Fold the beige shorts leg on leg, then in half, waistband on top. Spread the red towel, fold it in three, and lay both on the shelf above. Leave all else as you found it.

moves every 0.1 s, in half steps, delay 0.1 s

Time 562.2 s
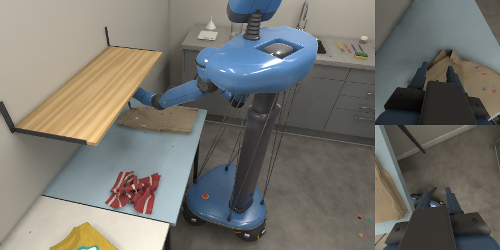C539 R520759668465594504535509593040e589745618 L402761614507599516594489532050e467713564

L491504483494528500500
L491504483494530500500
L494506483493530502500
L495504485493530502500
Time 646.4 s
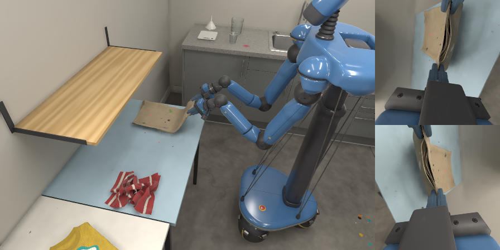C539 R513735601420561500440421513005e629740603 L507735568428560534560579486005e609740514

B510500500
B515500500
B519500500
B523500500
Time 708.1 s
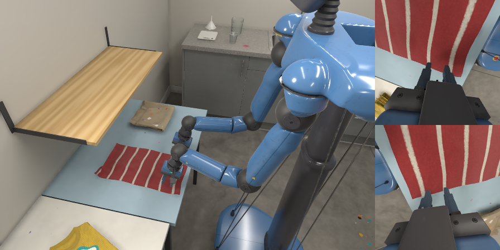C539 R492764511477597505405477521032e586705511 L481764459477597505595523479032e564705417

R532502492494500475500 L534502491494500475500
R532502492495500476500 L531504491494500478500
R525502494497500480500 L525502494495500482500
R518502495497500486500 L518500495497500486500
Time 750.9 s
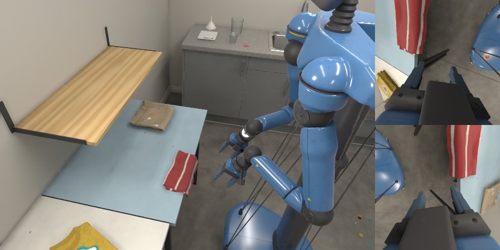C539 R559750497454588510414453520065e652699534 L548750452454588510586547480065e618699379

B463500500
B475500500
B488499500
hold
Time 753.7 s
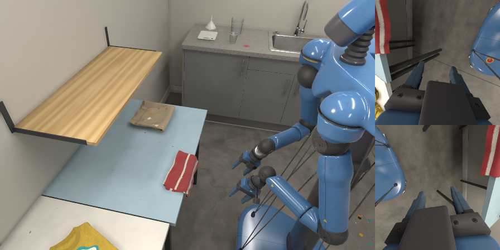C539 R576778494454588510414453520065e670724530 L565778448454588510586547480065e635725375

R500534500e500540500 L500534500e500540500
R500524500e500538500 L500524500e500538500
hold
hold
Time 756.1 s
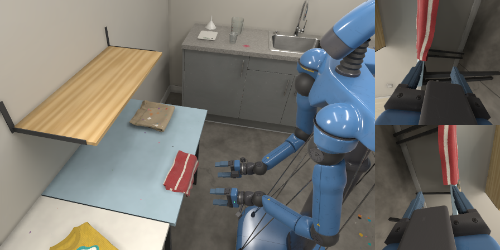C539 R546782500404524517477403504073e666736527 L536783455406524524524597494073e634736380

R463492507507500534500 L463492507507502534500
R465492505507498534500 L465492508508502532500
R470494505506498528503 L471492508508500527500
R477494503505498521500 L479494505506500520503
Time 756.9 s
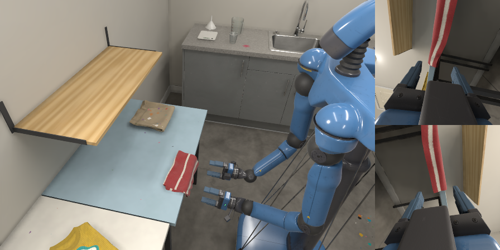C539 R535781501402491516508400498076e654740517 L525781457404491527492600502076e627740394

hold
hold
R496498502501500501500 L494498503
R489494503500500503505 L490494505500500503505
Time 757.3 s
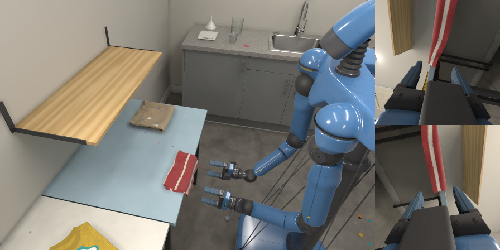C539 R535781501402491516508400498076e654740517 L525781457404492527492600502076e627740394

R482492508500500503500 L483492506502500504500
R478492509502500504508 L478492506502500504508
R476492508502500504500 L475492506502500504500
R475492506502500504500 L475492506500500503507
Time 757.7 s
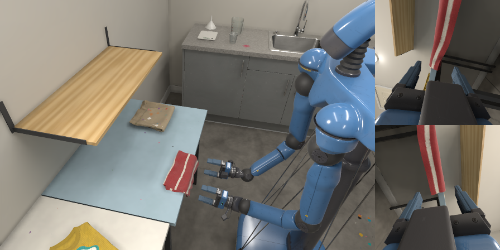C539 R531779503402488516511401497084e651740515 L521779458404488527489599503084e625740396

R475494506 L475494506500500503500
R475496506500500503500 L473496508500500503500
R472496506 L471498508500500503500
R469498507500500503503 L468498508500500503500
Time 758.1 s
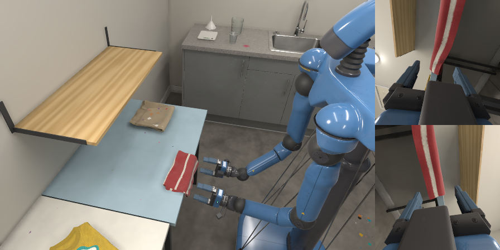C539 R525778504402486516514401497084e647741513 L515778460405486527486599503086e622741400

R466498507 L468498508
R468498508 L469498507501500501500
R472498506500500503500 L473498505500500503500
R478498506500500503496 L477498503500498503496
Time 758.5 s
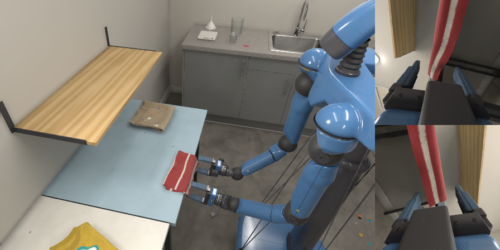C539 R518777506403484516515401497087e640741511 L508777461405484527485599504086e617741405

R483496503 L483496503
R493494502501500501482 L493494502501500501482
R503484500 L503484500
R508476500499500499470 L507476498499500499474
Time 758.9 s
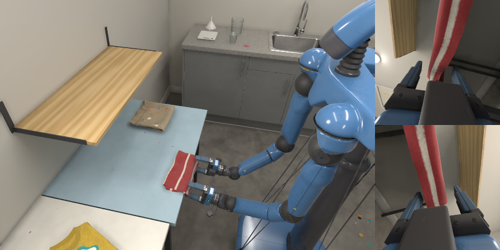C539 R515776507403483516517402496073e636741510 L505776462405483526483598504069e614741407

R508476500498502493500 L508476497498500493500
R507482498498502487480 L507480498497500489481
R501486499498500487500 L503486500497500486500
R499490499497498489491 L499490501497500486492
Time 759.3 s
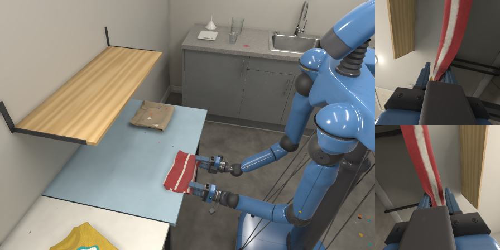C539 R517772506402489517510401497035e643741512 L507772461404489526489599502036e619741403

R497494500497500489500 L496494502498500490500
R497498500497500492500 L496498502498500493500
R497498500
hold
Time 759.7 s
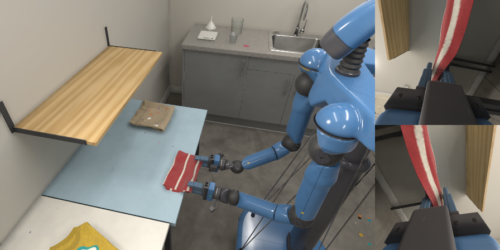C539 R516771506401497517503400500028e645741512 L506771462404497526497600501028e621741402

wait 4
R499498499
hold
R500498500
hold
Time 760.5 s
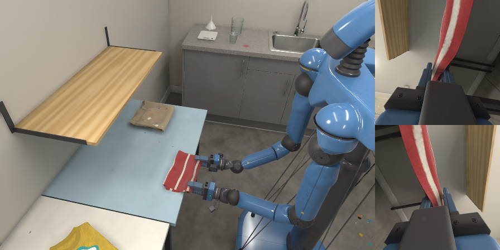C539 R516770506401496517504400500028e645741512 L506771462404497526497600501028e621741402

hold
R500498500501500499500 L500496500
R503496500500500497500 L503494500500500497500
R503494500498500496500 L504494498500500494500
R504492498498500493503 L504492498498500493500
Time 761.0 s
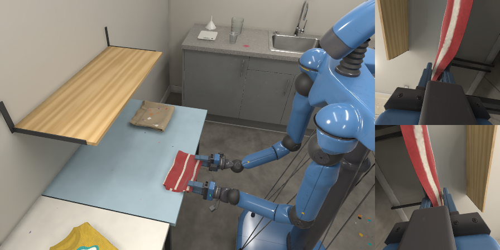C539 R516770506401498517502400500028e646741512 L506770462404498526498600501028e621741401

R504490498498500493500 L503492500498500493500
R504490498498500493500 L503492500498500493503
R504492498498500493500 L504490498498500493500
R504492498500500494500 L504490498498500496500
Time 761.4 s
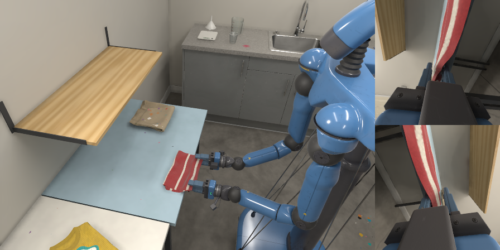C539 R517768506401504517497400501031e648741513 L507768462404504526504600500028e623741400

R504492498500500494500 L503492500498500496500
R503494500
L500496500500502497500
hold
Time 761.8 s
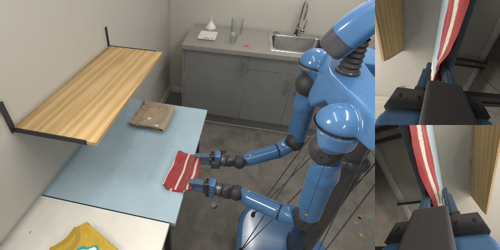C539 R517767506402507517493400501031e650741513 L507767462404507527507600499031e625741399

L501500499500500500500
hold
hold
hold
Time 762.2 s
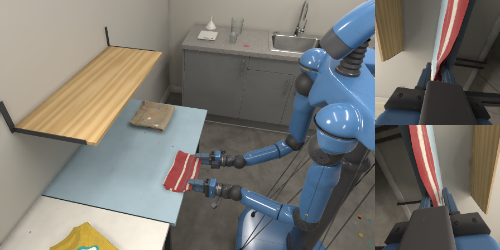C539 R517767506402507517493400501031e650741513 L508767461404507527507600499031e625741399

R500502500499500499495 L500502500500500500495
R500504500499500499490 L500504500500500500489
R500504500 L500504500
R500504500501500499489 L499504501500500497484
R500506500500500497500 L499506501
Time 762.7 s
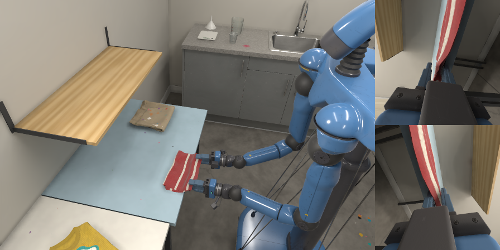C539 R517767506402507517493400502021e650741513 L508768461404507527507600499022e625741399

R500506500499500499495 L500506500499500499495
R500506500499500499500 L501506499
R500506500500500497497 L500504500500500497495
R500506500 L500504500
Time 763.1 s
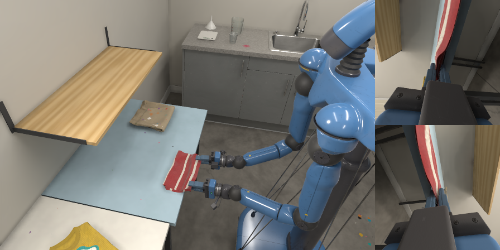C539 R517769506402509517491400502010e650741513 L507769461404509527509600498013e625741399

R500504500 L500504500500500500495
R500504500 L500506500500500500495
R500504500 L500506500
R500502500499500499500
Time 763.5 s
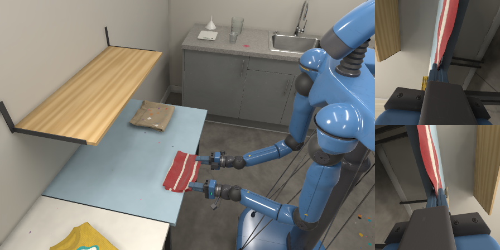C539 R517770506402510517491400502006e649741513 L507770462404510527509600498004e624741399

L499502499499500499500
R500500500
hold
hold
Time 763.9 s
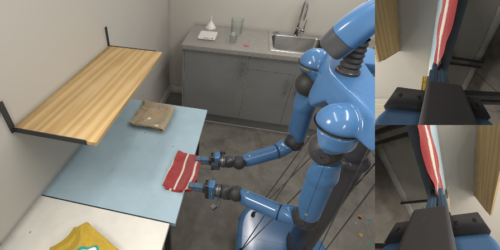C539 R517770506402510517490401503006e649741513 L507770461404510527510599498005e624741399

R497486500501500499500 L499488501500500497500
R493472502500500497500 L494474503
R489458503498500496500 L489458503498500496500
R485446505500500494500 L484446502500500494500
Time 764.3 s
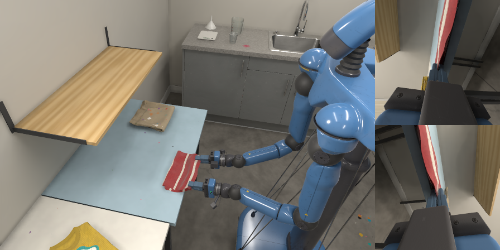C539 R516767506402511517489401503006e650741513 L507768462404511527511599497004e624741399

R480442503498500493500 L483442503498498493500
R479444505498500493500 L480442503497498492500
R476444505498500493500 L476444505498500493500
R475444504498500493500 L475444506498500493500
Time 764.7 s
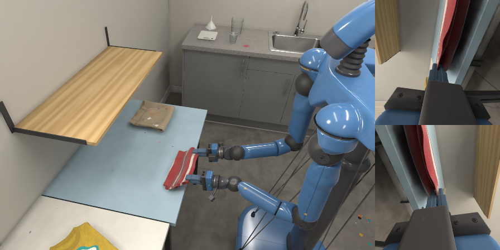C539 R512755507403516516484401504006e648741513 L503755462405517526516599496004e623741400

R476444505500500492500 L476444508497500492500
R479444505500500492500 L478444506497502492500
R482444505497500492500 L480444503498500493500
R482442505497500492500 L483442503498500493500
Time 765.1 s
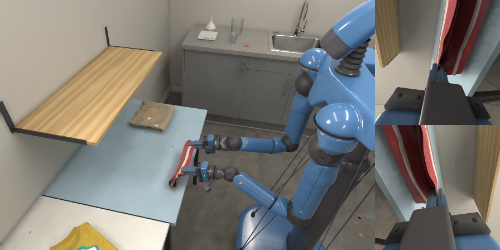C539 R507743508404523516478403505006e642741511 L497743464406523526522597495004e618741404

R483440503500500492500 L483440503500500492500
R484442502500500492500 L483442503500500492500
R489454503 L487454502498500493500
R492468503498500496500 L493468502498500496500
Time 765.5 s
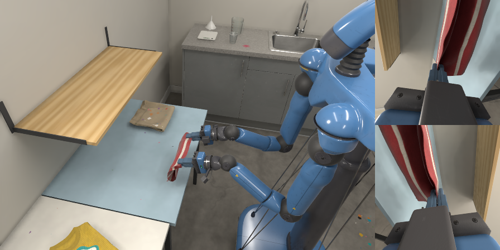C539 R503730509406529516472404506006e633741510 L494730465408529526528596494004e611741409

R496482502 L497482500
hold
hold
hold
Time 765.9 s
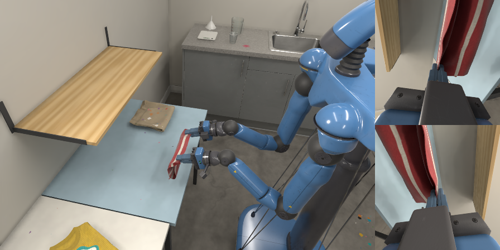C539 R502725509406531515470405507006e629741510 L493726465408531526530595494004e608741411

hold
hold
hold
hold
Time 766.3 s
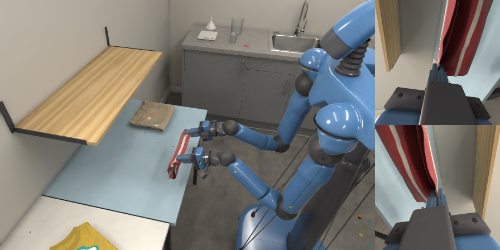C539 R502725509406531515470405507006e629741510 L493726465408531526530595494004e608741410

hold
hold
hold
hold
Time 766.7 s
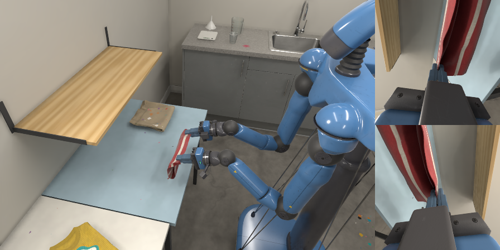C539 R502725509406531515470405507006e629741510 L493726465408531526530595494004e608741410

hold
hold
hold
hold
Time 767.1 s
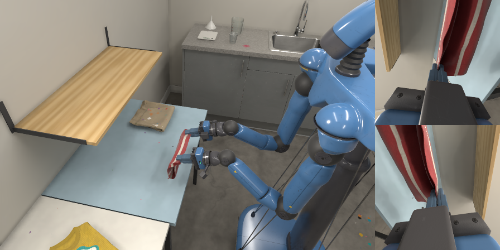C539 R502725509406531515470405507006e629741510 L493726465408531526530595494004e608741410

hold
hold
hold
R497480500 L496480502
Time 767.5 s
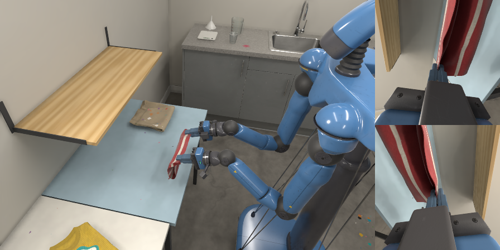C539 R502725509406531515470405507006e629741510 L493726465408531526530595494004e608741410

R493458502 L493458502
R489436503 L489436503
R486418503 L486418503
R486410503 L486410503
